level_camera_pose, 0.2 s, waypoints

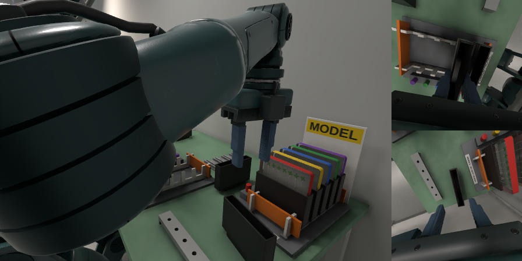R 102 145 329, -1 100 0, 91 1 41, 50. L -115 227 566, 0 100 0, -83 0 -56, 24. Base. Camera 358, 0 28 96, 100 -1 0
R526536332499600500591501541050 L471557391500600500417500444024 B500500500

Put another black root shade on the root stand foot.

L471559391500600500417500444000
